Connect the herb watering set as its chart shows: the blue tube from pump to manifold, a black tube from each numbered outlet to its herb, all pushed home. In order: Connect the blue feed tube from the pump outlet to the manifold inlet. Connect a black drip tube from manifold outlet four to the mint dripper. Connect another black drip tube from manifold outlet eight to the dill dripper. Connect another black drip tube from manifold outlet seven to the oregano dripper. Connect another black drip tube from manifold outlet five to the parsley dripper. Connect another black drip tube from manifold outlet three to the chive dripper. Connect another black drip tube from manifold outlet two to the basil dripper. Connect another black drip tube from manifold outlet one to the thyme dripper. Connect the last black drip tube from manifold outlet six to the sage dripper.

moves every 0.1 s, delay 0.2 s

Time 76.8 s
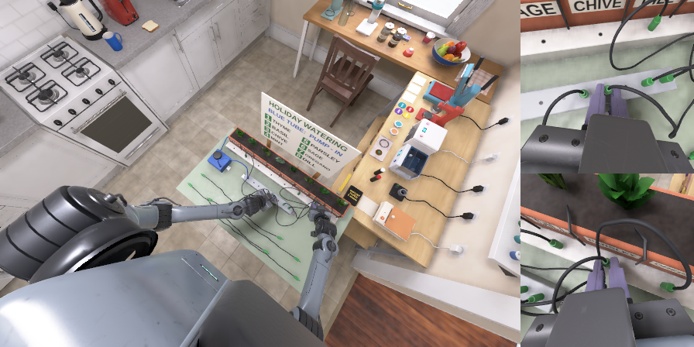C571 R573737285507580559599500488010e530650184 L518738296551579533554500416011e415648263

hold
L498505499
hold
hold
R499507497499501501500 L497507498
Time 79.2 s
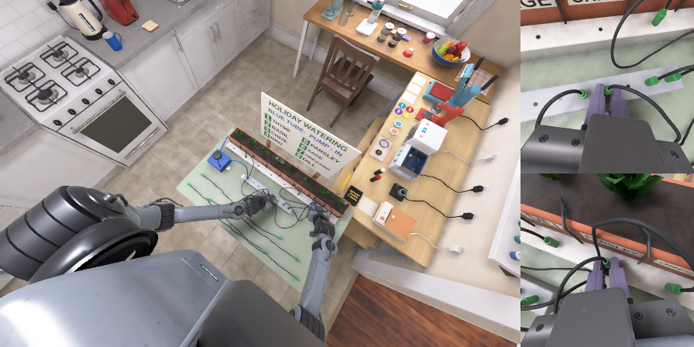C571 R574739285507580559599501488011e531650185 L518741296551580533554500416011e416648262

R501500501501501500510 L500499500500500500510
hold
hold
R501500501500500499500
R500500500
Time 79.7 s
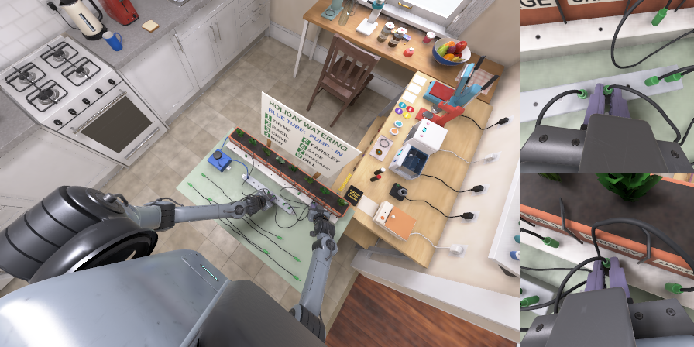C571 R574740286507580560599501487018e532650185 L519741296551580533554500416021e416648262

hold
L500501500
hold
hold
R500497497 L498497498
R500493494 L495491497
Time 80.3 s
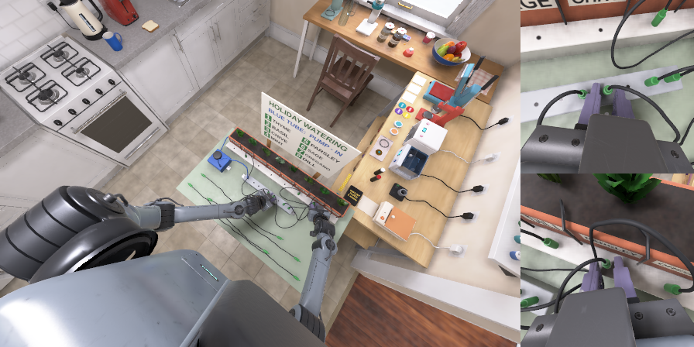C571 R574739285508580560599500487021e531650185 L518741296551580533554500416021e416648262

R499488487498499499500 L491484495500502503500
R497485480495497498500 L490477494500504506500
R496485474491494496500 L491473494500506510500
R496486470487492494500 L489474495500508513504e489494513
R496487469486491494500 L484482496501509515500
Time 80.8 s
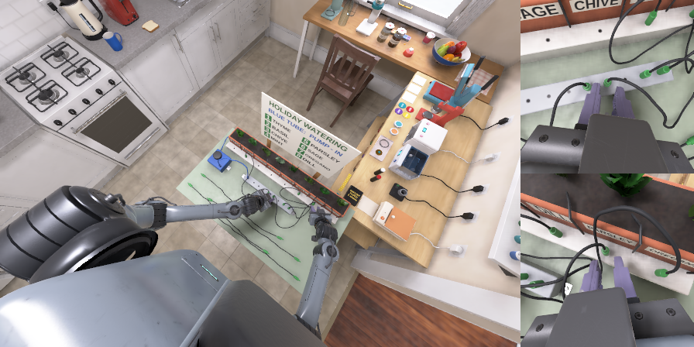C571 R573732275508585552600495494021e528651175 L514729293544585529548506412021e409646264

R495488468485491494500 L476492496501509516500
R495488466485491494500 L470502493500510516500
R495487467485491494500 L466507494500510516500
R495489468485491493500 L466508494500509516500
R495491468485491493504 L466508494500509517500
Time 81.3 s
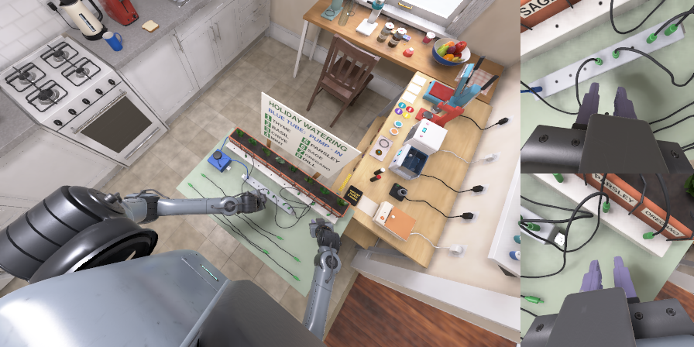C571 R570725259511595530598485512021e531649161 L500727291524594525529517406025e403643269

R493496468485491494500 L466508493500510517500
R491501469486491494500 L465508494500510516500
R489507470486491494500 L465508494500510516500
R488512469485491494500 L465509493500509517500
R488514469485491494500 L465509494501509516500
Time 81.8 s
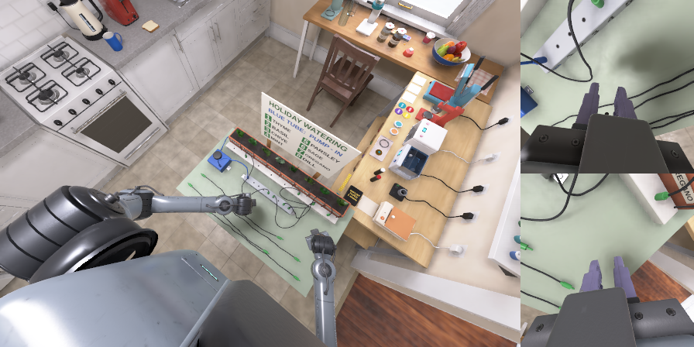C571 R565725240521598504591479536025e547645151 L479732287496597523502523403025e400641272

R488513469485491494500 L466508494501510516500
R487513469485491494500 L465508494500510517500
R488513469485491494500 L465508494500509516500
R488514469485491494500 L465508494500509516500
R487514470485491494500 L465509494500510517500
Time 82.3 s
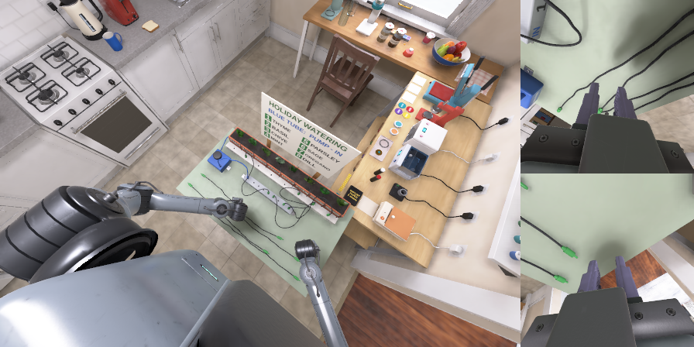C571 R559732222535592482580481557025e562642154 L460736283471592527478521405025e399639276

R487513469485492494500 L466509493500510516500
R487513469485491494500 L466508493501509516500
R486513469486491494500 L464508494501509516500
R487513470486491494500 L465508493500510516500
R488513470486492494500 L466508493500509516500
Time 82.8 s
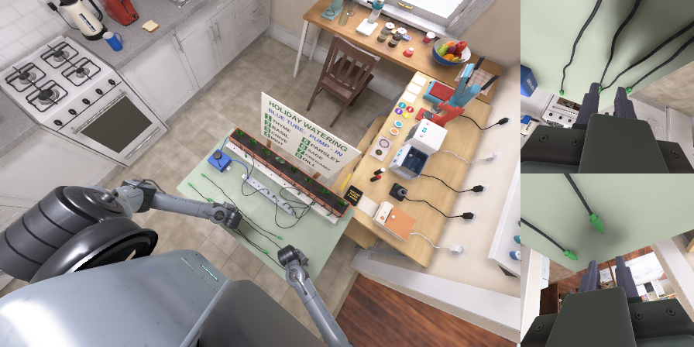C571 R552739207549581466568489572025e565643162 L443741280452581534457513410025e401639278

R489511473487492494500 L469508494500508515500
R491508479490494496500 L477506495500506511500
R494506486493496498500 L485504497500504507500
R497503493 L493502499500502504500
R499501498499500499500 L498500499500501501500
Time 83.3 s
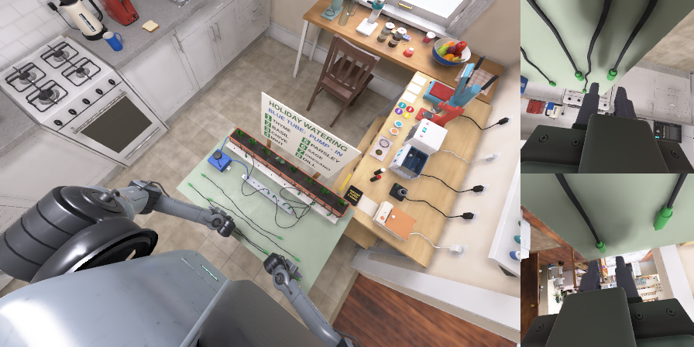C571 R547744194561567458557500582025e559646167 L428744277439567542443501417025e404641277

hold
hold
hold
hold
hold
L501500500
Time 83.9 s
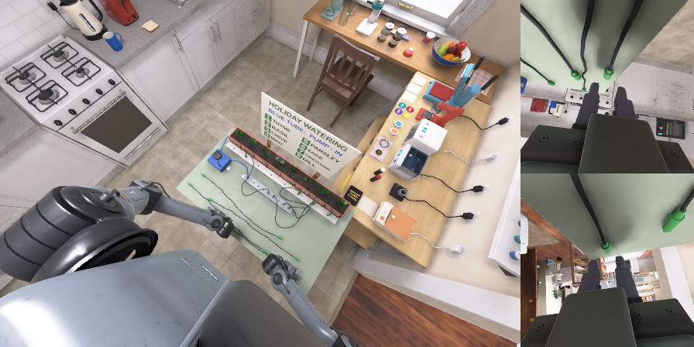C571 R547744194561567457558499582025e558646168 L428744277439567542443500418025e404641277

hold
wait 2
R500504501500499501500 L501505500
R500509502500498501500 L502509500
R500511503 L502511500
R499511503500499500500 L501512501
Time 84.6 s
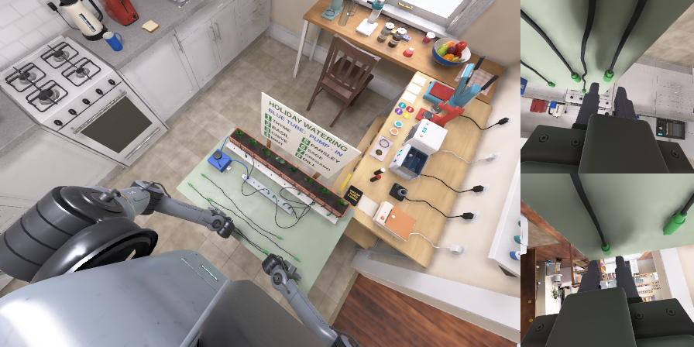C571 R547746194561567458557500582025e557646169 L428746277439567542443500418025e406642276

R499510502 L501510500
R499507500 L500507499499500501500
L500504499
hold
hold
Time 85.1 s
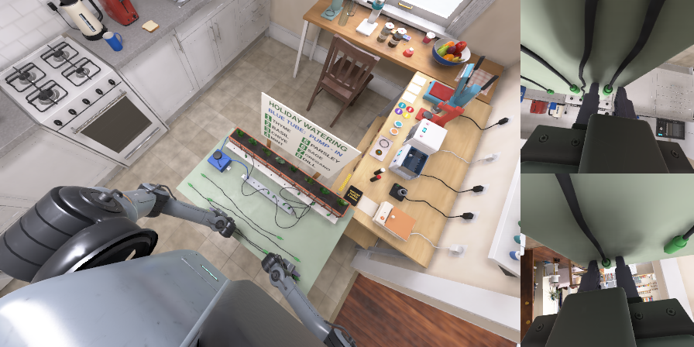C571 R547750195562567459556500583025e554647171 L429750277438566542443499418025e410644275

R499501500500500501475 L500502499500500499475
hold
hold
hold
hold
hold
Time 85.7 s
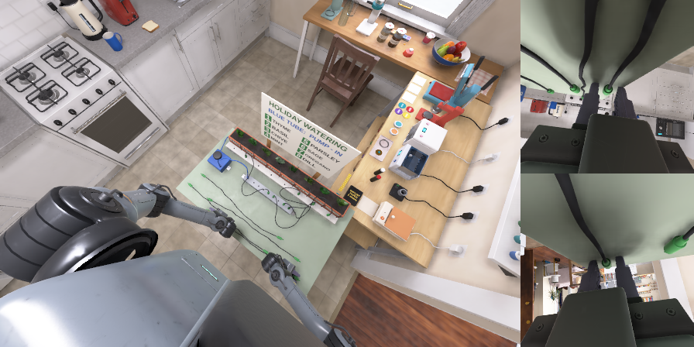C571 R547750195561567458556500583020e554648171 L429750277438566543443500418022e410644275

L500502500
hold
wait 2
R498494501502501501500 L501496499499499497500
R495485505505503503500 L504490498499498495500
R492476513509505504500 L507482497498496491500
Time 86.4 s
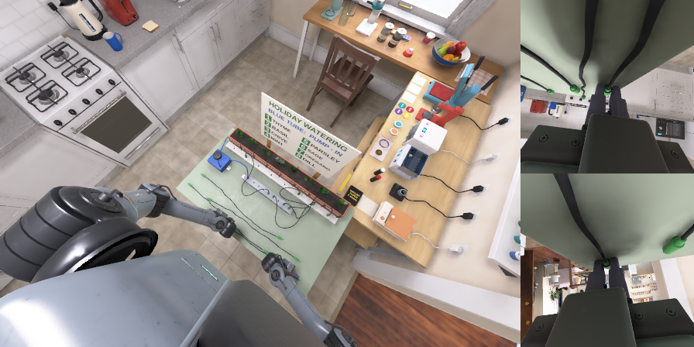C571 R547750195561568459556500583010e555647170 L429750277439567542443500418010e408643275

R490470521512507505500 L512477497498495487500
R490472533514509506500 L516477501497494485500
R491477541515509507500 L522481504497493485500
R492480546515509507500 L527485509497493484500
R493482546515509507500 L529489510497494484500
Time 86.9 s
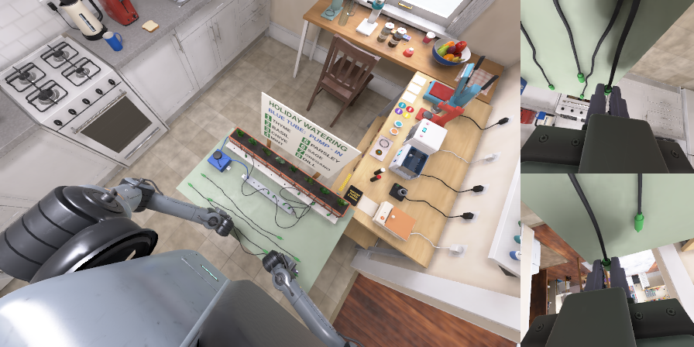C571 R541735209548582469568488573011e563644165 L437739277453582533454509412010e395636279

R493482547516509506500 L529491512497494484500
R493482546516509506500 L530491511497493483500
R493482546515508507500 L529490512497493483500
R492482545515508507500 L528490512497494484500
R492482545516509507500 L529491511497494484500
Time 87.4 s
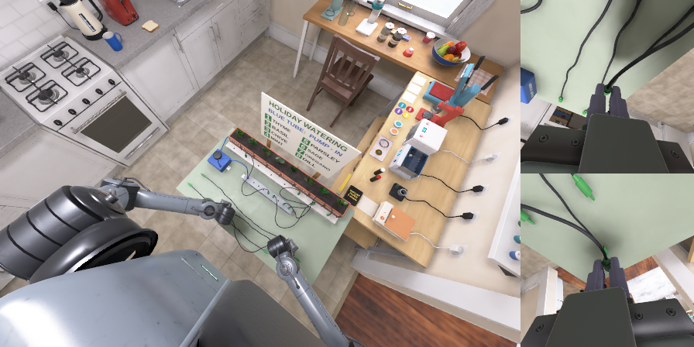C571 R537725235532594488581479555011e561645166 L453733283478595523469515406010e388633275

R493483545516509507500 L529491511497493483500
R493483544515509507500 L529491511497493483500
R493483545515509506500 L529492511497493484500
R493483545516509506500 L529492511497493484500
R494483544516508507500e481506508 L528491511497494483500
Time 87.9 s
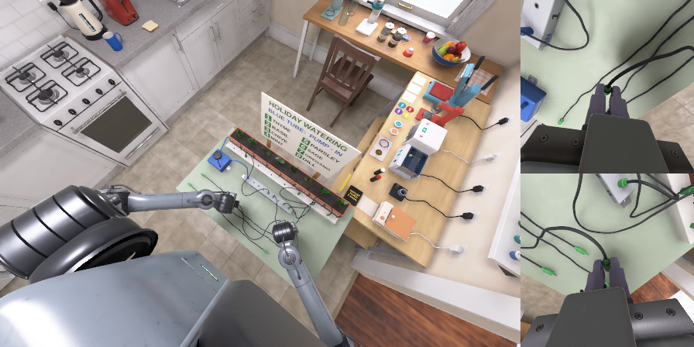C571 R533716257520598509591478536011e554648170 L467728288503599517485517403010e386634268

R495486543516509507500e476506508 L527491511497494483500
R496491544516509507500e476505510 L527492511497493483500
R502497546515509506500 L528493511497493483500
R505504545515509507500 L528494512497493484500
R506511543516508507500 L526498514497493484500
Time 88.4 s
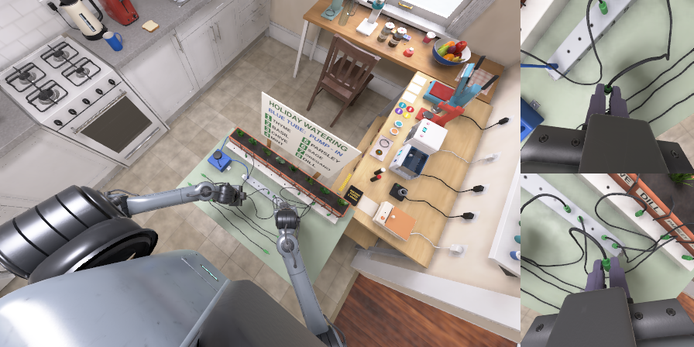C571 R531709284511592537598483511011e542650176 L484723295535593513504513401010e387635265

R507516541516508507500 L525503515497494484500
R507523537515509507500 L523507517497494484500
R505529534515508506500 L523509518497494484500
R504532528512506505500 L521513514498495488500
R504531523508504503500 L519516511499496492500
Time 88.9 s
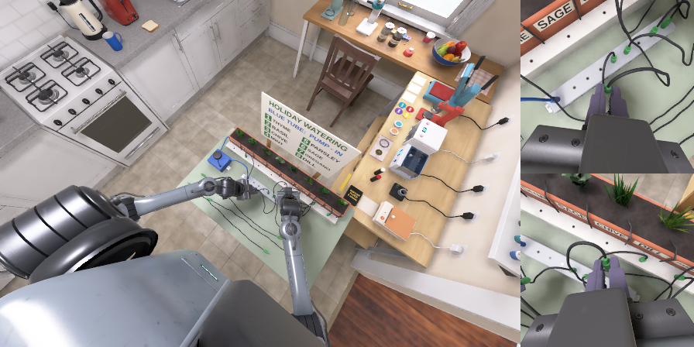C571 R534718305508581558600495494011e532650186 L497725303557581513517504402010e393639263

R503523516504502502500 L513515506499498495500
R501515509 L508511503
R500508503 L503506501
L501502500
hold
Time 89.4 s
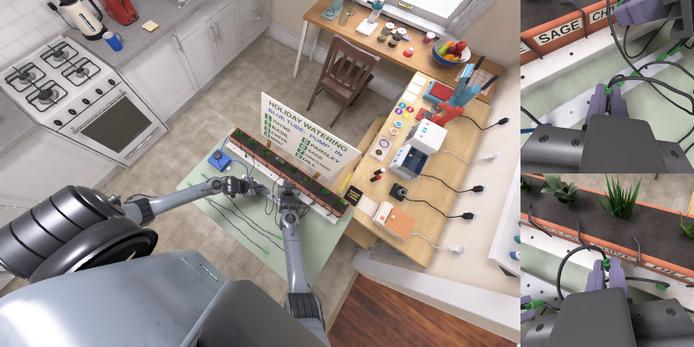C571 R536730314508575566599500488011e531648197 L504732307565574515522500403010e401643264

hold
hold
hold
R499507500 L500507500
R499513500 L501513500
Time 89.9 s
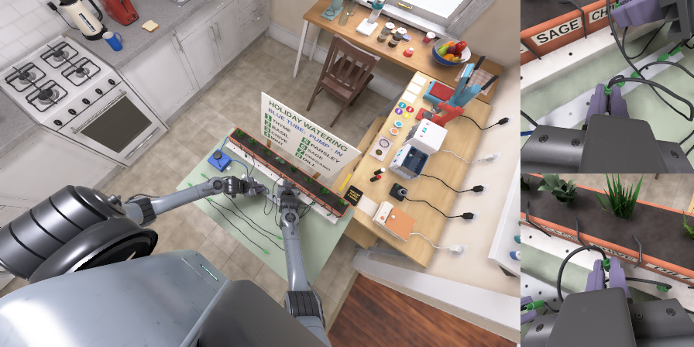C571 R536730314508575566599500488011e531648197 L504732307565575515522500402010e401643264

R500513500 L501513500
R501510500 L500509500
R500508500 L499507500
R499507500 L499507500
R500507499499500500500 L500507499500500501500
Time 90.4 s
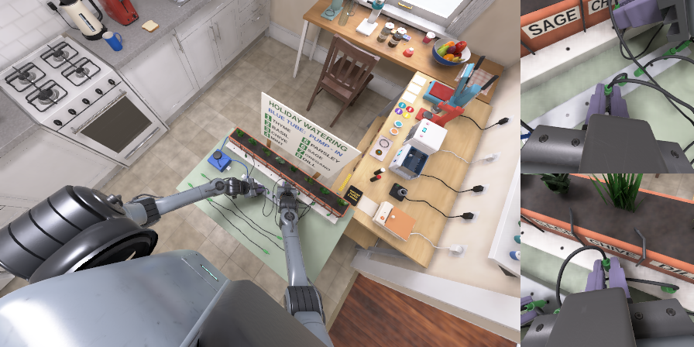C571 R536736314508575566599500488011e531647201 L504738307565574515522500402010e404644264

R500508497 L499507499
L499506499499500501500
hold
L499505498
hold
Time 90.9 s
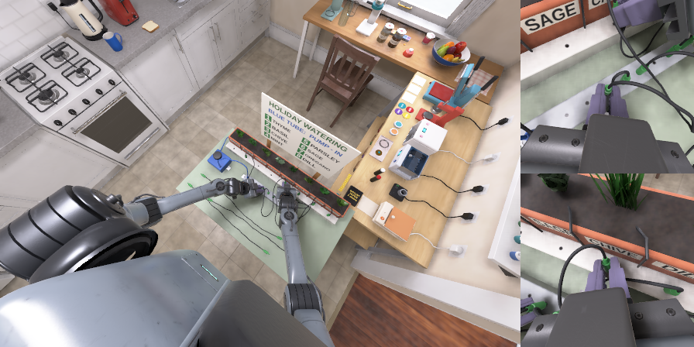C571 R536737315508574567599500488011e531647202 L504739307565574514522500402009e405645264

hold
R500503497
R500499498499500500500
R499498497
R499498497
R500501498
R500504498
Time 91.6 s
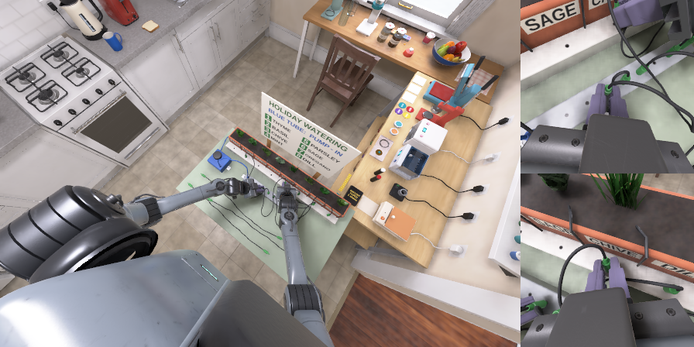C571 R535736314508575566599500488011e531647201 L504739307565574515522500402009e405645264

R500506498
R499509497499500500500
R499509496498500500500
hold
hold
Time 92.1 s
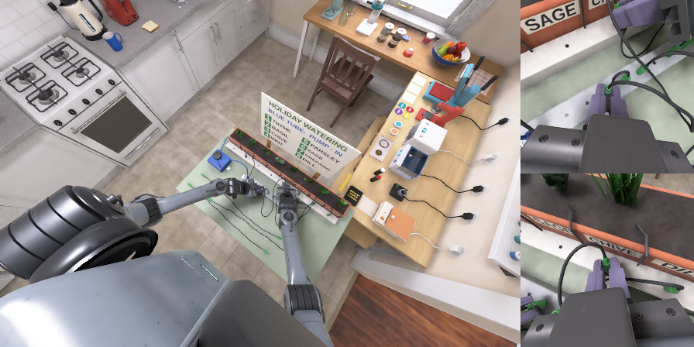C571 R536738314508574567599500488011e530647202 L504739307565575514522500402009e405645264

Re506499502
Re514499503
Re519499503
Re520498504
Re519497505
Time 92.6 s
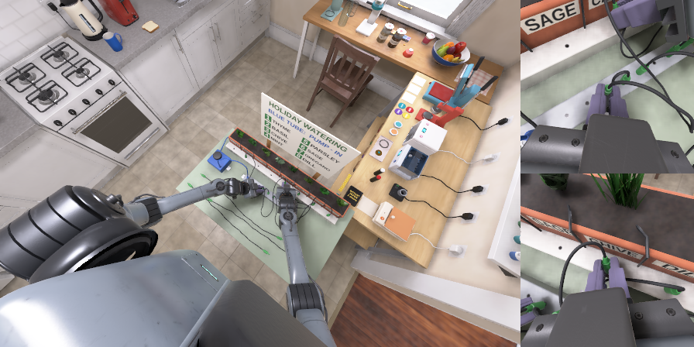C571 R535738314508574567599500488011e535647202 L504739307565574514522500402009e405645264

Re519496506
Re519496507
Re518495509
Re516494510
Re515493511
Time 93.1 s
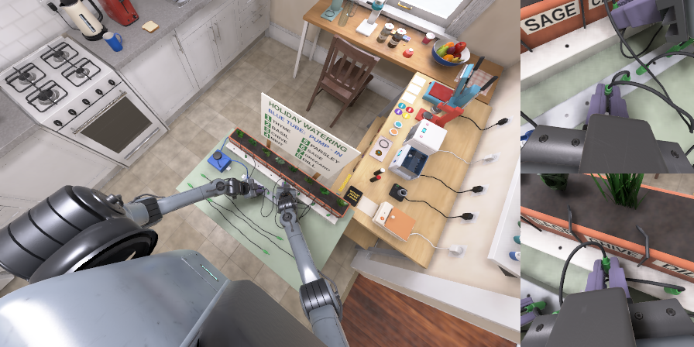C571 R535738314508574567599500488011e546645205 L504739307565575514522500402009e405645264

R499505495e513495508
R500499498499500500500e509497503
R500496500502503499500
R501496503505508499500
R500499503506511499500
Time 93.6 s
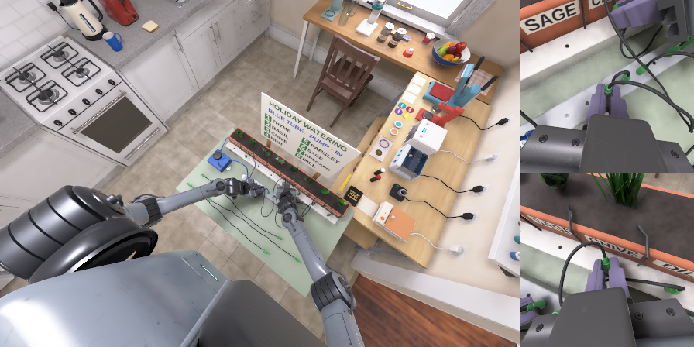C571 R536737314509574566599499487010e551643208 L504739307565574515522500402009e405645264

R502501502506512498500
R502500503506512498500
R501500503506512498500
R500500501505510499500
R500500500503505499500
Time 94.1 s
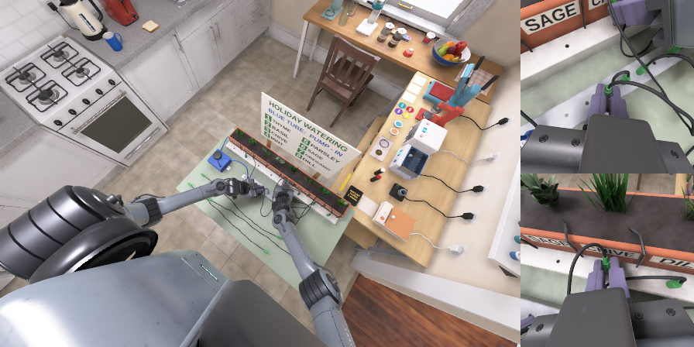C571 R536737316527565571594500465011e539643211 L504739307565574515522500402009e405645264

hold
hold
hold
hold
Re507498503
hold
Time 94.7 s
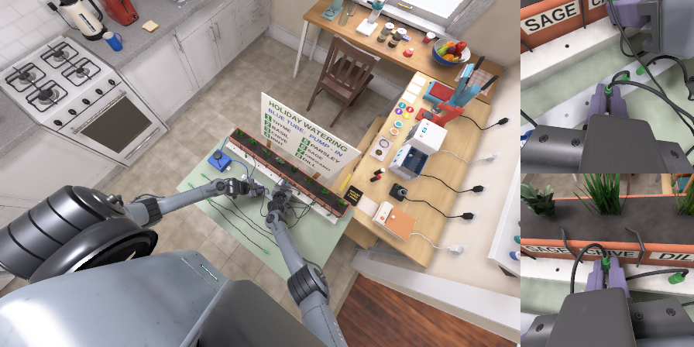C571 R536736317530563571592500461011e535643213 L504739307565574515522500402009e405645264

R501502500
R499505499499500501500
R499506498
R499505496498500500500
R498505494496500501500
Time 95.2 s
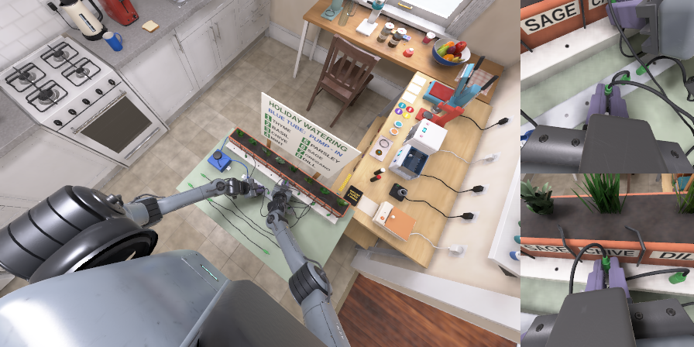C571 R536738317530564571592500461011e536642215 L504739307565574515522500402009e405645264

R497505492494500502500
R496505490492500503500
R496506489491500504500
R497506490492500504500
R497506491492499503500
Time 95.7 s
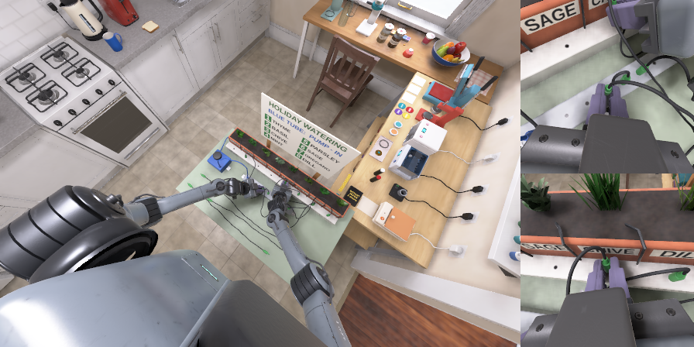C571 R536738315529569566592499461011e539643213 L504739307565575514522500402009e405645264

R498506492493499502500
R499505495
hold
R499504495
hold
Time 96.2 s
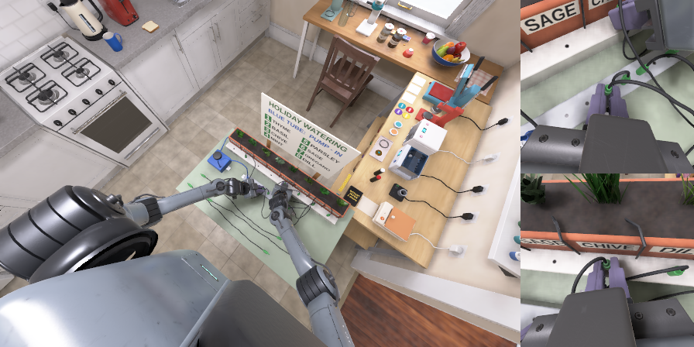C571 R536738314526575561592500461011e541643212 L504739307565574514522500402009e405645264

hold
R500506495 L498507497
R500509495 L497510497499500503500
R500512494497500501500 L496513496
R500514492496500501500 L495514495499500504500
R500517490495500501500 L493516493498500505500
R500520489 L492519492
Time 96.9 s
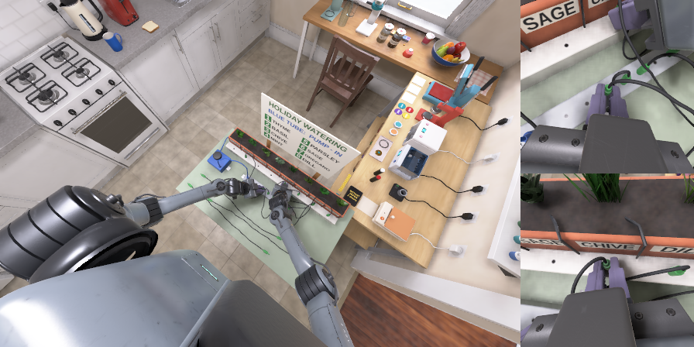C571 R536739315526575561592500461011e540642213 L505740307565574514522500402009e406645264

R500518488495500501500
L491518492498499506500
hold
L492515492
hold
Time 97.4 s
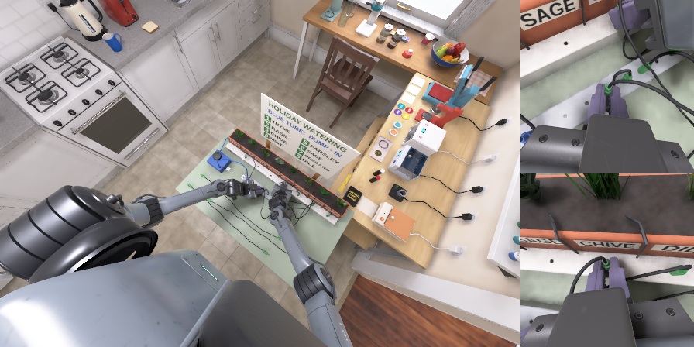C571 R531740317525575561592500462011e536642216 L500741310565575515523500403009e402645266

hold
R500518488 L492516492
R500519487494499501500 L491517492
L491517492498500506500
R500518488 L492515492498500506500
R500510493497500500500 L496508496499500503500
R500502499499500500500 L500501499500500500500
R500500500499500500500 L501500500
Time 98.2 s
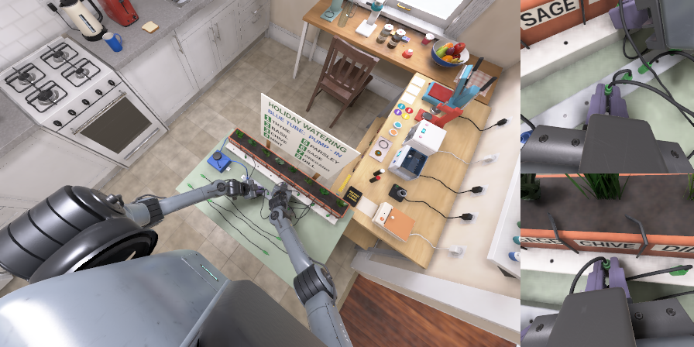C571 R531740317525575561592500462010e536642216 L500741310565575515523500403009e402645266

hold
R500500500500500500500
hold
hold
R500500500500500500510 L501500500500500500512
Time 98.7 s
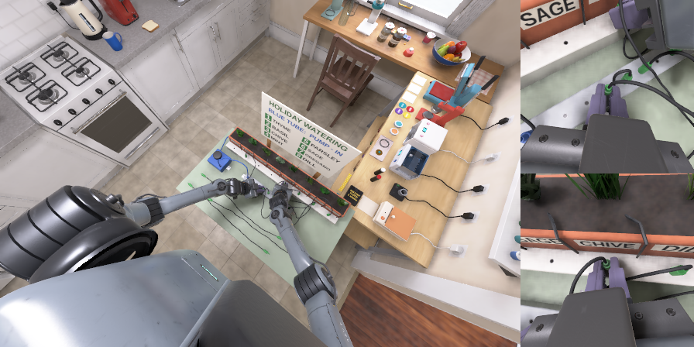C571 R536740315526575561592500461011e540642214 L504741307564575515522500403009e407645264

hold
hold
hold
hold
L499501500
hold
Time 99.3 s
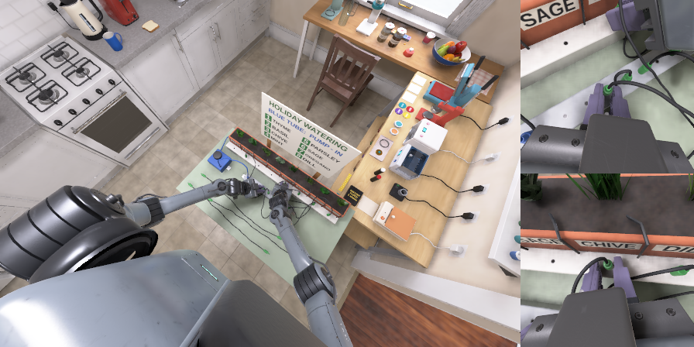C571 R536740315526575561592500461021e540642214 L505741307564575515522500403021e407645264

hold
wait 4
L499501500
hold
hold
R500500500
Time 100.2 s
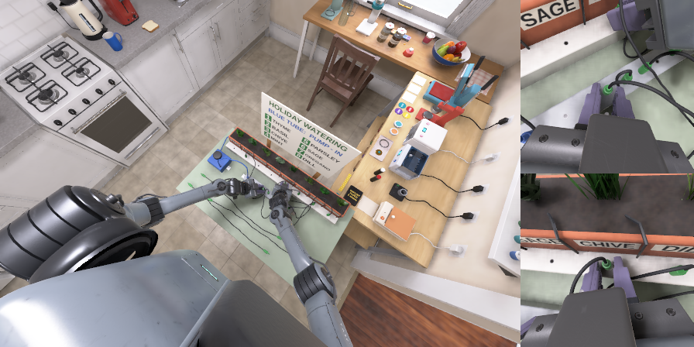C571 R536740315526575561592500461021e539642214 L504741307564575515522500403021e407645264

hold
R499497497 L498498500
R498493493499500500500 L495495499
R495485488497498499500e521505483 L490491497500501502500
R493477485495496498500 L487487497501502505500
R493471484491494496500 L485484497502503508500
R493469484487491495500 L485484496502504511500
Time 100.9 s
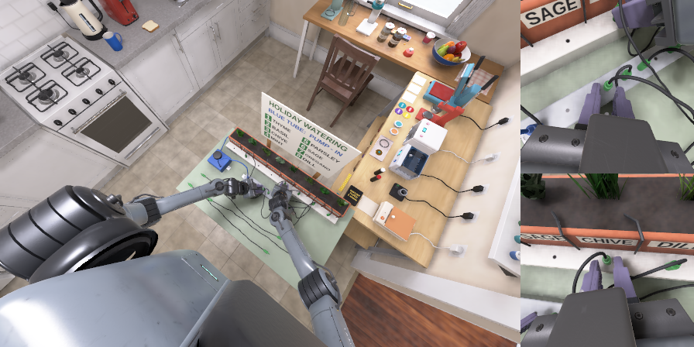C571 R534735311526577559593498463021e548644207 L501738307563577514522501402021e401643264

R493466484486490495500 L484485497502505513500
R493466483486490494500 L485485497502505514500
R491471480485490494500 L485485496503506515500
R490477477485490494500 L484486496503506515500
R488483472485490495500 L484488496502505515500
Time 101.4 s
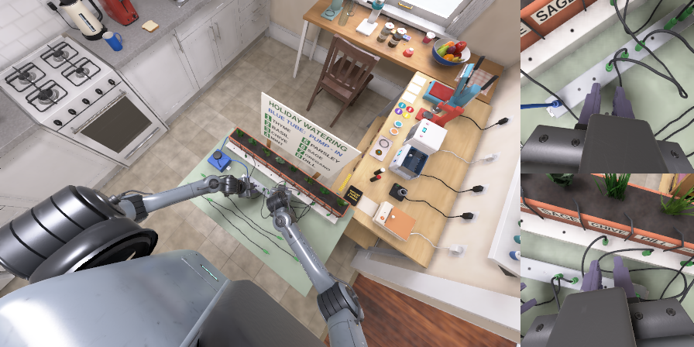C571 R529716300525588541597480484021e557643200 L492728304542590513510510401021e394639267

R486489468485490495504 L483491495502505515500
R489495467485490494500 L483495495503506515500
R495500467485490494500 L481500496503506515500
R503506468485489494500 L480504495503506515500
R511511469485489494500 L480505494503506515500
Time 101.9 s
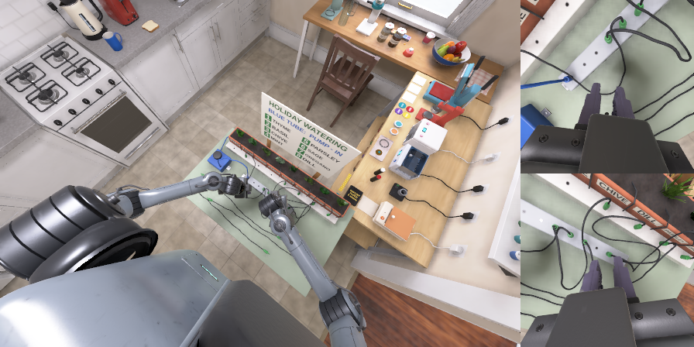C571 R524710285528593523595470507021e556645195 L483724302520597515498515401021e394638271

R516515468485490494500 L480505495502506515500
R518516469485490495500 L480505495502505515500
R518516469485490495500 L480506493503505515500
R517516469485490494500 L479506494503506515500
R517516468485490494500 L479505495503506515500
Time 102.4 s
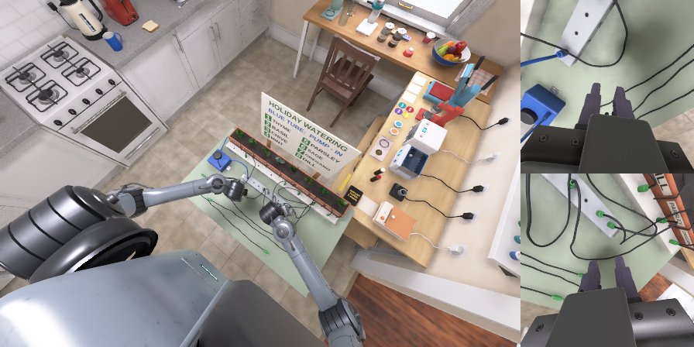C571 R531717267535594503587466535025e556646188 L472727299494598519482517403021e396639273

R518516468485490494500 L480505495503505515504
R518516469485490494500 L480507496503505515500
R517516470485490494500 L481508499502506515500
R517516469485490495500 L483509504502506515500
R518516468485490495500 L485511507503505515500
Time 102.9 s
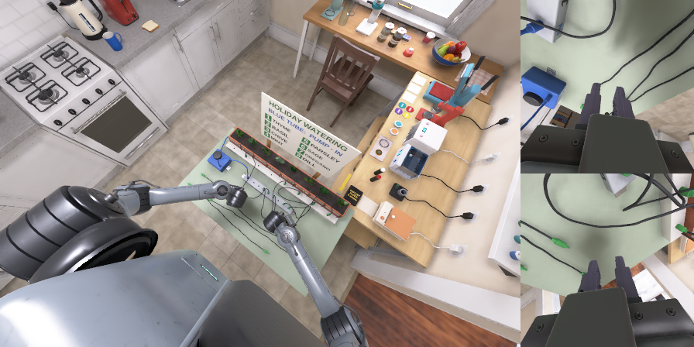C571 R541725250547587485574470560025e558646185 L461730297469591526467516407021e400640276

R518515468486490494500 L486512509503505515500
R517515469486490494500 L485512511503506515500
R517516468485489495500 L485512511503506515500
R517516469485490495500 L486512511502505515500
R518516469486490494500 L487512510502505514500
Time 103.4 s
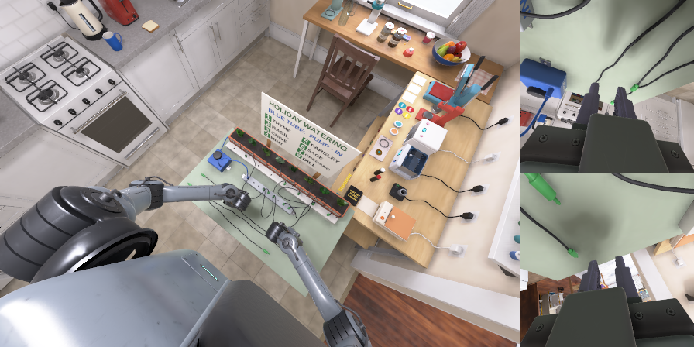C571 R551735231561574472555485582025e560646183 L451737302446576537452508413025e411642281

R516514472487491495500 L488511509502505513500
R512511478490493496500 L490508507502504509500
R507507486493496498500 L494505505501502505500
R503504494497498499500 L497502502501501503500
hold
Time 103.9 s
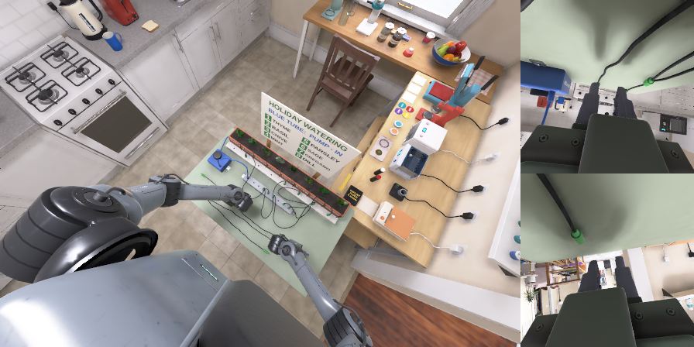C571 R559742218571562468542498591025e559646184 L445742306435563543445501417025e421643283

R500500500500500500500
L499500501
hold
L500500500
hold
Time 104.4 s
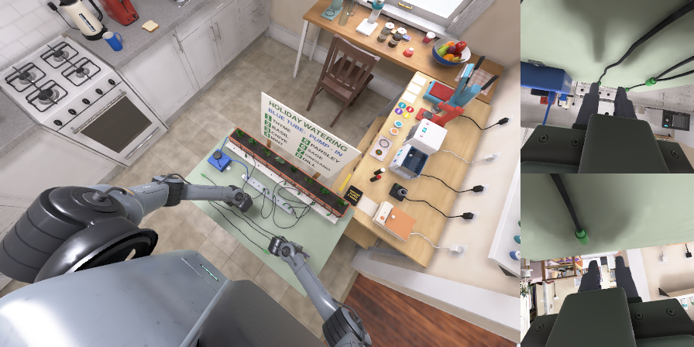C571 R559742217572561467541500591025e559646185 L445742306434561544444500417025e422643283

L500499500
hold
hold
hold
B500504500
B500515500
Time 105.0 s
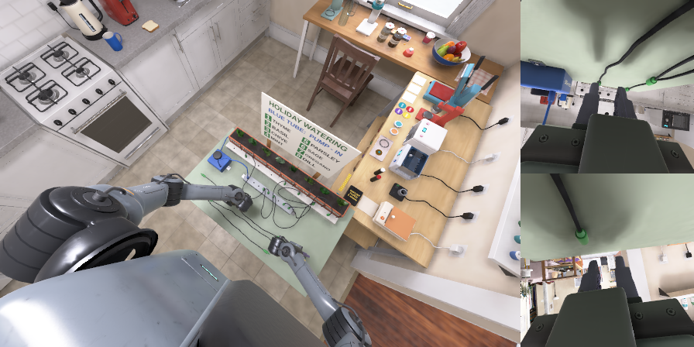C571 R559742217572561467541500591025e559646185 L445742306434561544445500417025e422643283

B500530500
B500544500
B500552499
B500556499
B500554499
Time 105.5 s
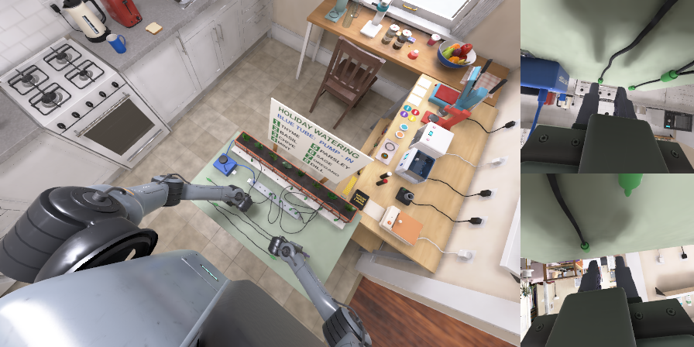C571 R554744222572562467542500591025e554648189 L440744311434561544444500417025e417646288

B501548500
B501537500
B500522500
B499508500
hold
